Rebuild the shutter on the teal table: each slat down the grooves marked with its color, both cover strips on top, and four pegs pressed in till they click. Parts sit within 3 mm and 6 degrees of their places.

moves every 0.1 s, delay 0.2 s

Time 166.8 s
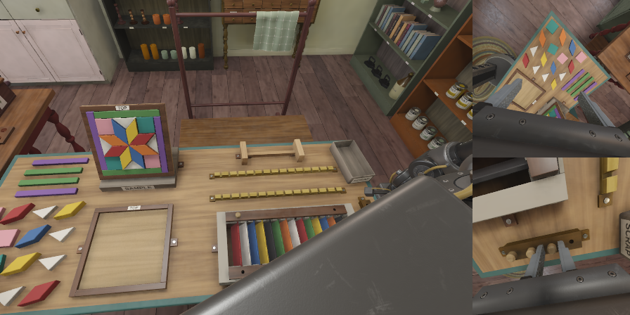C553 R631694334500600500492500600027e645568318 L330597305501600499445502584110e376520255

hold
hold
hold
R502502500
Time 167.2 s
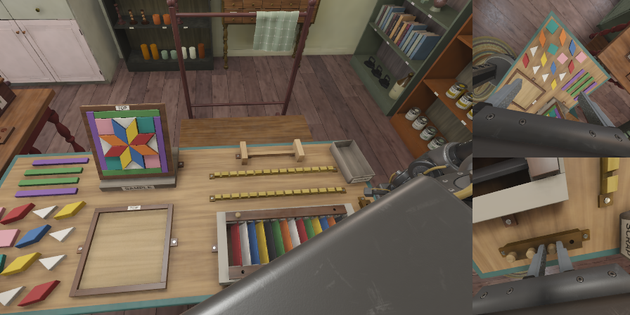C553 R631694334500600500492500600018e645569318 L330597305501600499445501584110e376520255

R502489500
R500473500
R492462500
R482460499
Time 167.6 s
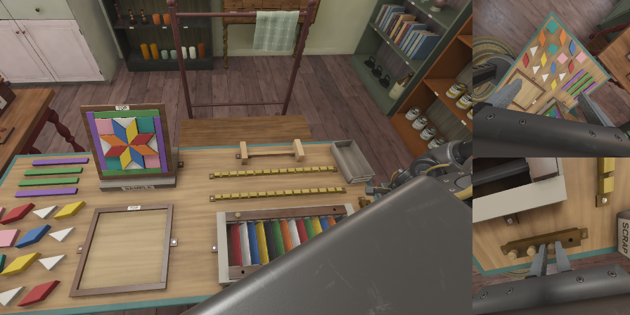C553 R631691334500600500492500600017e646567317 L330597305501600499445502584110e376520254

R465474500499501501500
R452490501
R443502503
R443505503e475519537
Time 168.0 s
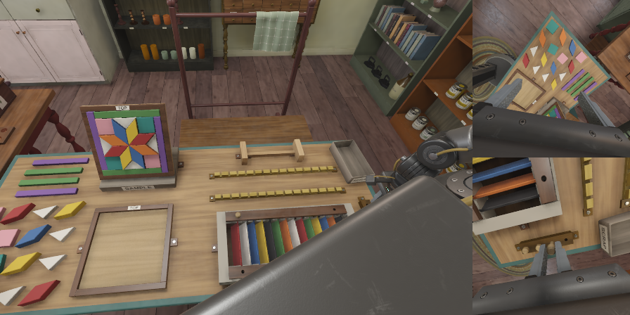C553 R621677335500600501493499600017e651557311 L330597305501600499445501584110e376520255

R448509502e470521540
R459512501
R475513498
R489511498
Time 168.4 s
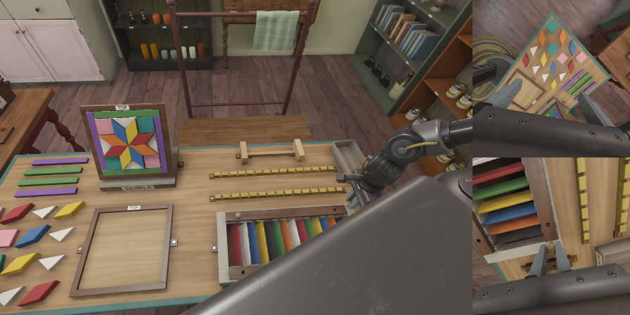C553 R600677336500600500493500600017e646562318 L330597305501600499445502584110e377520254

hold
R501506499
hold
hold
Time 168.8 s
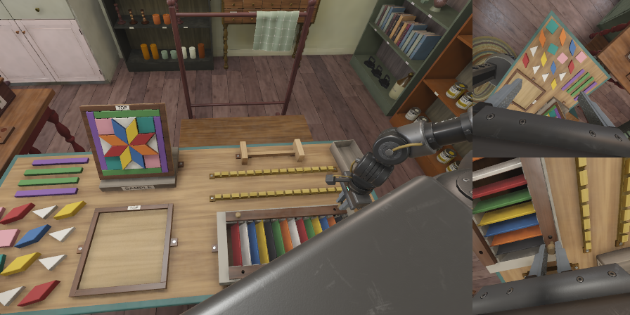C553 R595679336500600500493500600017e642566323 L330597305501600499445501584110e377520255

hold
hold
R496507498
R493510498
R494512498
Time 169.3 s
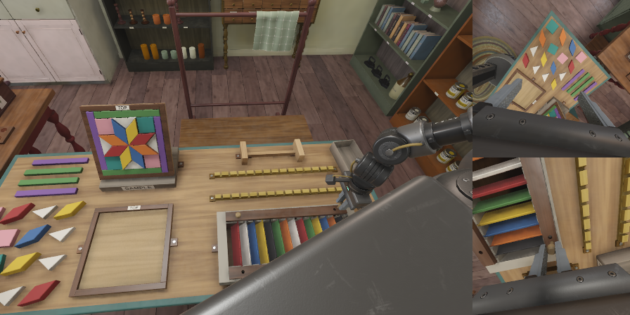C553 R596679336500600500493500600017e642566323 L330597305501600499445502584110e377520255

R498512499
R500512498
R501515498
R501520498
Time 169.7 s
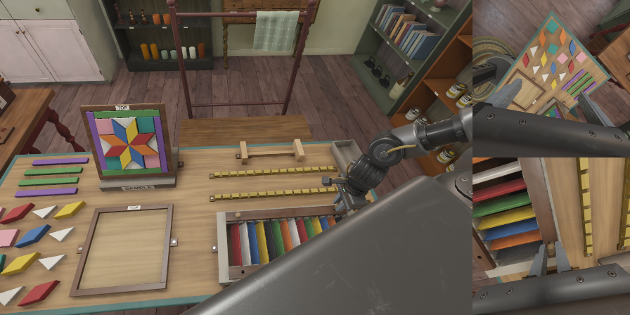C553 R593682336500600500493500600017e641567325 L330597305501600499445502584110e377520255

R501525498
R502528499
R504527501
hold
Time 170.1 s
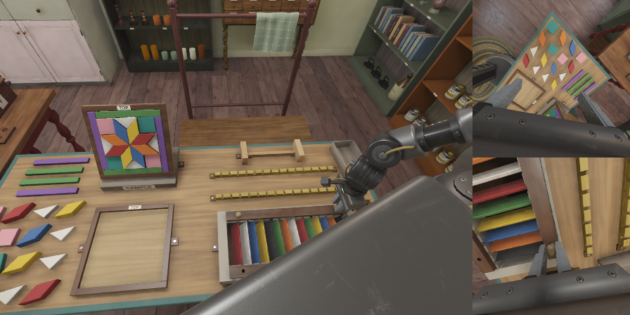C552 R593683337500600501493499600017e641569327 L330597305501600499445501584110e377520256

hold
hold
hold
hold
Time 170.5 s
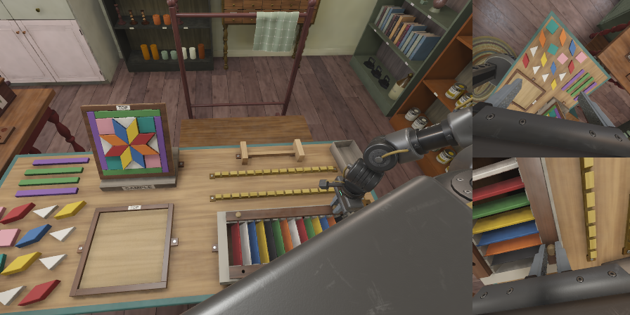C553 R593686337500600501493499600017e639571328 L330597305501600499445501584110e377520256

R503509499
R503506499499500500510
R503505499499500500508
hold
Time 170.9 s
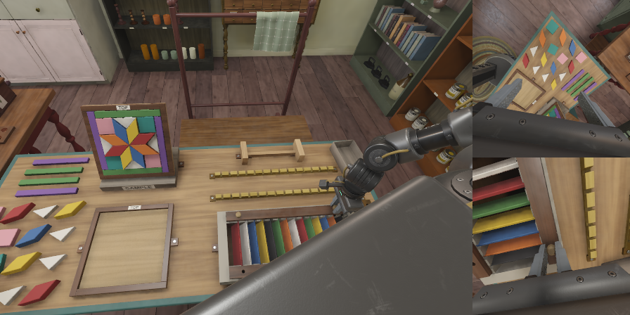C553 R593686337500600501493499600017e639571327 L330597305501600499445501584110e377520255

hold
R501502499
R501494499
R501487499
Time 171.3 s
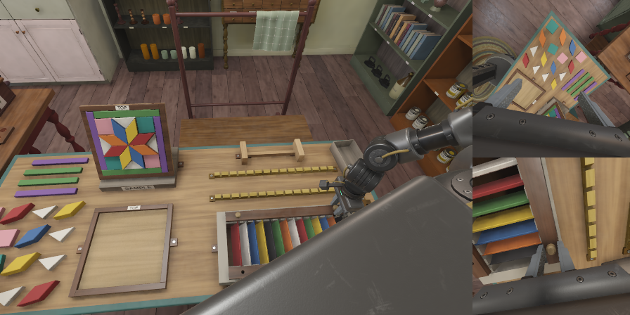C553 R593687336500600500493500600025e638570326 L330596305501600499445502584110e376520255

R502489499
R502496498499500501475
hold
hold
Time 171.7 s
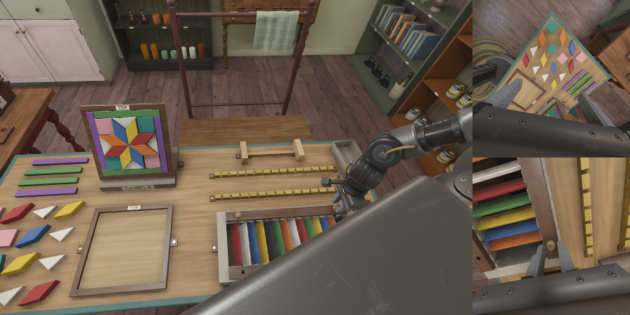C553 R593682336501600500493500600025e641568325 L330597305501600499445502584110e377520255

R500507499
R500509499
R500511498
R501512498
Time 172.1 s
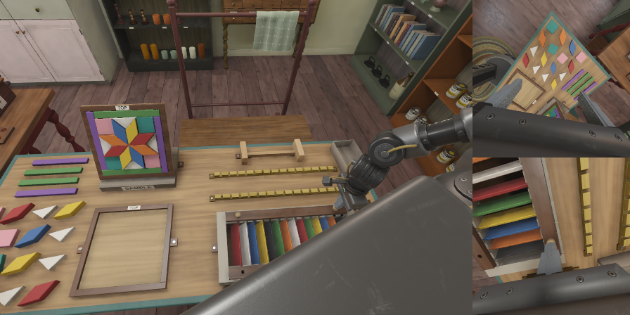C553 R593681336500600500492500600000e641567324 L330597305501600499445502584110e376520255

R501513498
R501517498
R501520499
R502522499
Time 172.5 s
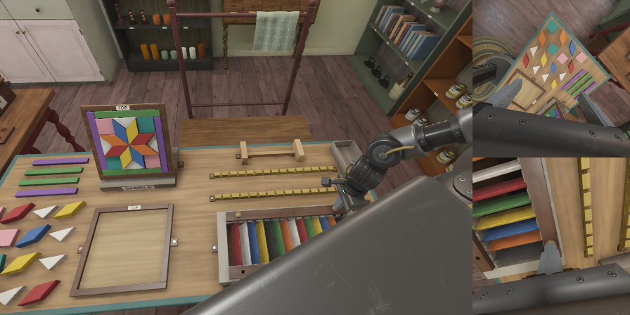C553 R594683337500600501492499600000e641568326 L330597305501600499445501584110e377520255

hold
R500516498
hold
hold
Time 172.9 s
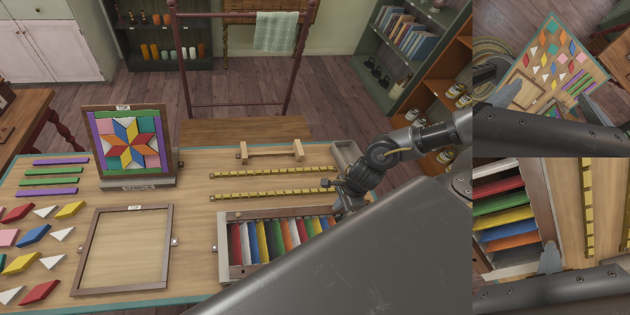C553 R594684337501600501493499600000e640569326 L330597305501600499445501584110e377520255

hold
R501502497
R506490496
R523488492
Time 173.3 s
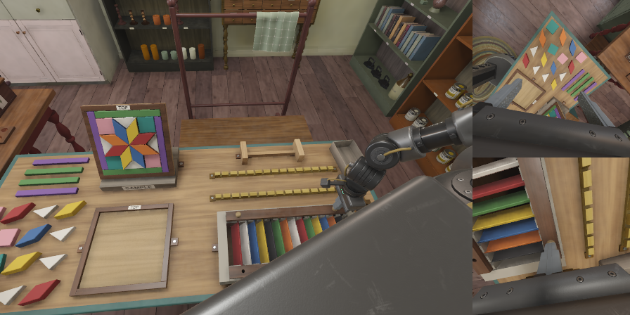C553 R594684337501600501493499600000e640570327 L330597305501600499445501584110e377520256

R542494486499501501527
R553502481
R554506482
R554510484
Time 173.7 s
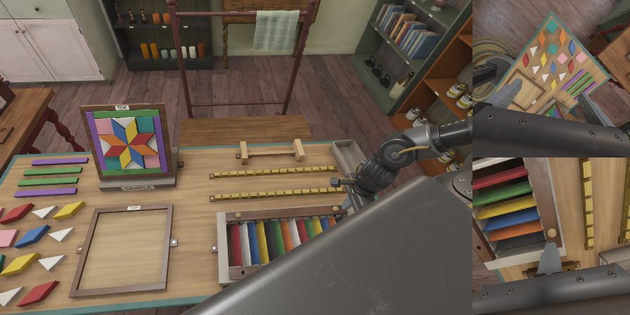C553 R602680333500600500492500600000e645564319 L330597305501600499445502584110e377520254

R551513486
R544520487
R534526489
R521524492500501500500
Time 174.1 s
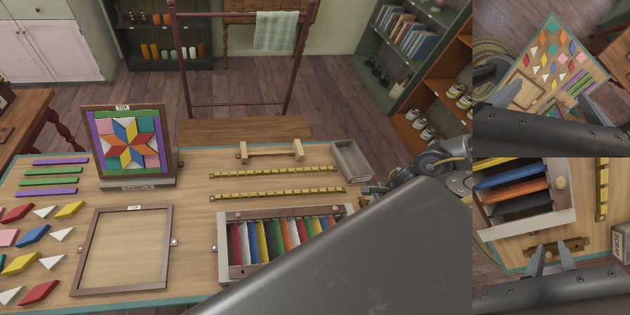C553 R622681328500600500492500600027e651559311 L330596305501600499445502584110e376520255

R510516496
R504509499
hold
hold
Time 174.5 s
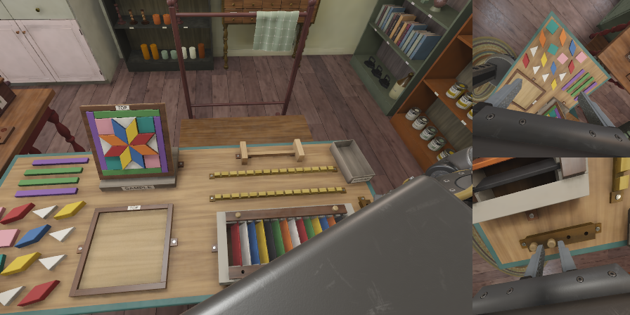C553 R631688325500600500492500600027e650562312 L330597305501600499445502584110e376520255

hold
R501512499
R501518499
R501521499
R502519500
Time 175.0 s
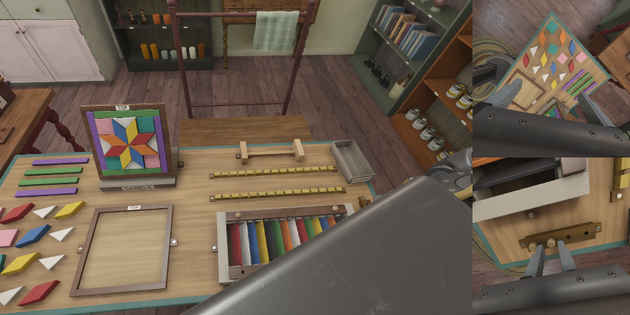C553 R632689325500600500492500600027e650562313 L330597305501600499445502584110e377520255

hold
R502508499
hold
R502505499500501500473
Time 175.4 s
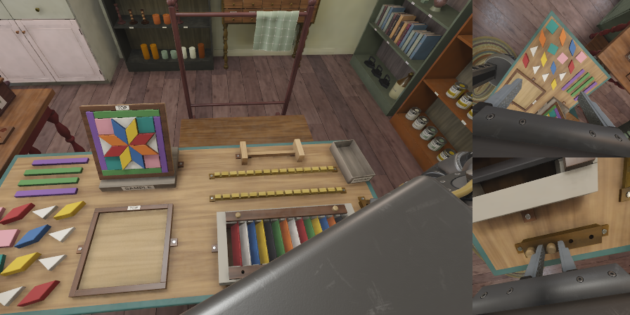C553 R631694324500600500492500600027e647567315 L330597305501600499445502584110e376520255

hold
hold
hold
hold
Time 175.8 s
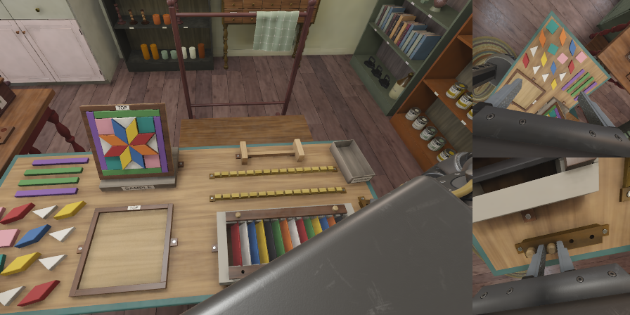C553 R632694325500600500493500600018e647567315 L330597305501600499445502584110e377520255

hold
R501496499
R501480499
R495465498
R485459493499501501500
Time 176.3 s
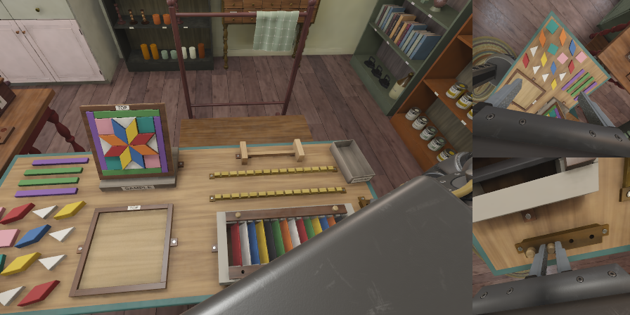C553 R632693324500600500493500600017e648566315 L330597305501600499445502584110e376520255

R470467488
R456484483
R445499480
R442506478498501500500
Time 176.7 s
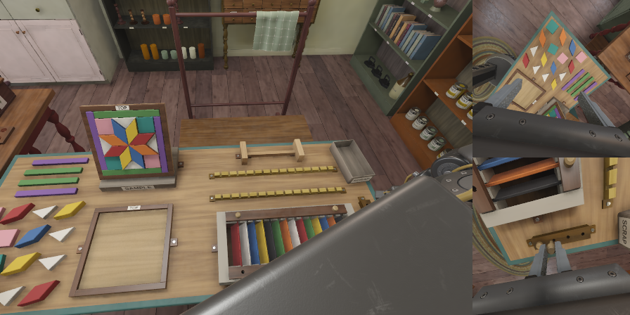C553 R626678323500600500493500600017e653555307 L330597305501600499445502584110e376520255

R442506477498500500500
R441506477498498501500e466536547
R441506477499497502500
R441505480499495502500
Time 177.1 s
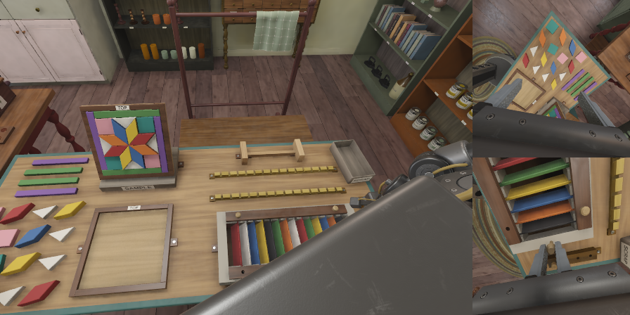C553 R604676315501600500493500600017e650560312 L330597305501600499445502584110e377520255

R443506478498493502500
R444507478498492501500e407552570
R443508479499493501500e384552573 L515514487
R441507481500495501500e361548572
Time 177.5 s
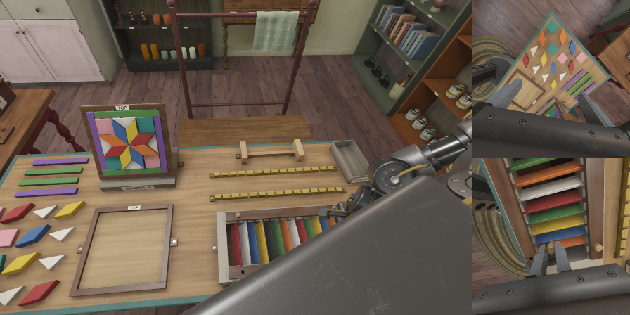C553 R581676308501600499492501600017e639572326 L330597305501600499445501584110e376520255

R443506482500497501500e344538560
R443506481500498501500e332527546
R443505481e331513528
R443503480e332495511
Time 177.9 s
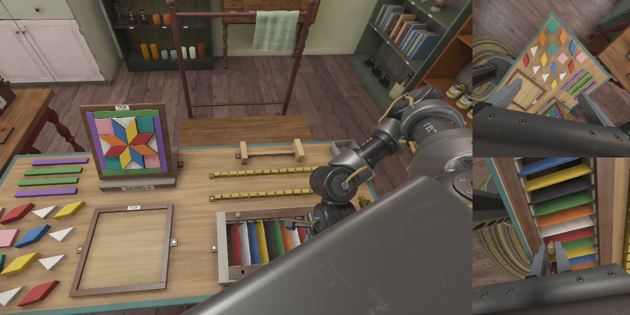C553 R557676300500600500495500600017e606589344 L330596305501600499445502584110e377520255

R442502480e345484496
R442502480
R446505480
R452509482
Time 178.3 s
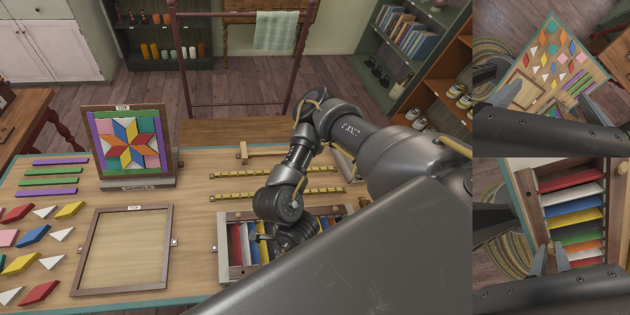C553 R534676293500600500493500600017e557593351 L330597305501600499445502584110e377520255

R467511488500500501500
R483510494
R496508498
R501505500
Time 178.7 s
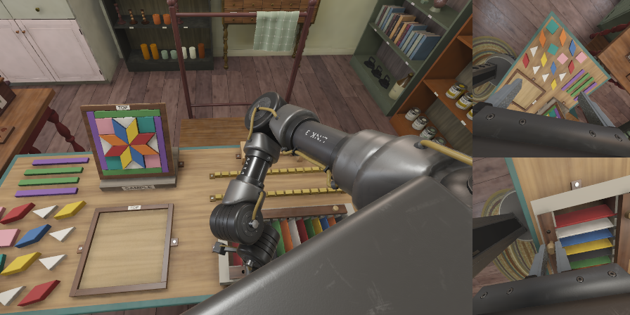C553 R515678287501600500493500600017e533593344 L330597305501600499445502584110e377520255

hold
hold
hold
R498506501
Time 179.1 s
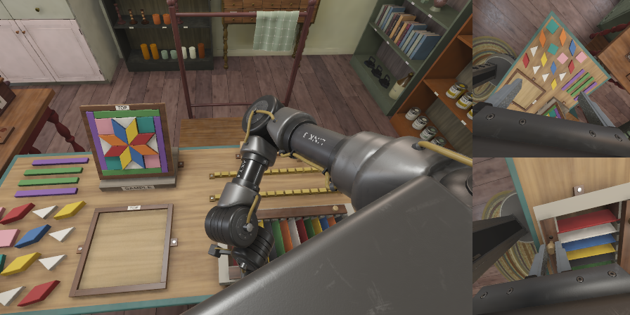C553 R513679286500600500493500600017e532594343 L330596305501600499445502584110e377520255

R496509501
R497510501
R499510501
R501510501
